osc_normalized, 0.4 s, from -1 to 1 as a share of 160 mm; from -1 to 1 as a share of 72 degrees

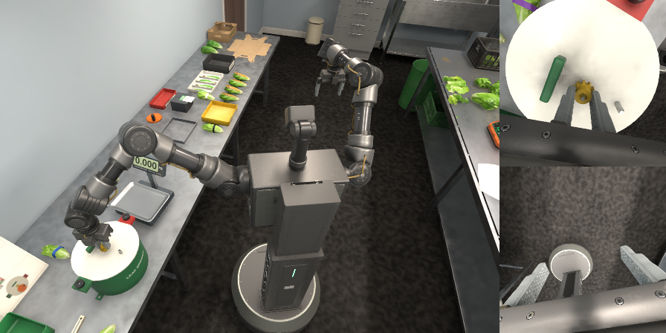R 565 -284 363, 0 0 -100, 0 -100 0, 110. L -97 734 183, 0 0 -100, -16 -99 0, 23. Base. Camera -646 267 1146, 68 -9 -73, -11 -99 2

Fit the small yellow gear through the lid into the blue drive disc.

[0.000, 0.000, 0.000, 0.000, 0.000, 0.000, -1.00, -0.001, 0.001, -0.043, 0.000, 0.000, 0.000, 0.99, 0.000, 0.000, 0.000]
